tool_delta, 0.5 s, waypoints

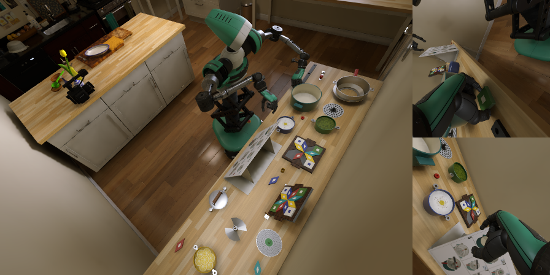R 202 1014 825, -19 89 -41, 91 0 -42, 28, tips 15 17 124, 15 77 125, 6 44 74, -10 40 66, -21 39 60. L 509 1244 1225, 24 91 -33, 81 0 58, 29, tips 15 -17 124, 15 -78 125, 6 -43 74, -10 -41 66, -22 -39 59. Base. Camera 1260, -16 82 55, 98 19 0

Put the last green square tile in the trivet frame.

R500500500500500500501t500500500i500501500m500501500r500500500l500500500 L499500499500500500484t501486498i502516498m500500495r500500496l502499496 B500500500
